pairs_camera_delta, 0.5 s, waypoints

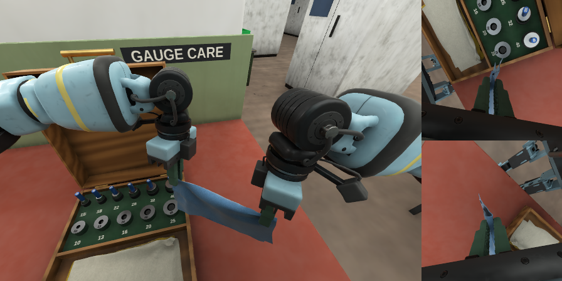R 110 150 312, -9 87 48, -41 41 -81, 10. L -85 91 377, -8 87 49, 40 -42 82, 9. Base. Head 0 41. Camera 517, 0 -75 -66

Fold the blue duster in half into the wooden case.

R: position x=-4 y=+1 z=-1 rotation rx=-4.7 ry=-13.6 rz=-9.9 grip=-4 | L: position x=-20 y=+40 z=-45 rotation rx=-5.3 ry=-13.3 rz=-9.7 grip=-1 | base forward=+0 left=+0 turn_left=+0.0 | head pan=+0.1 tilt=+0.0
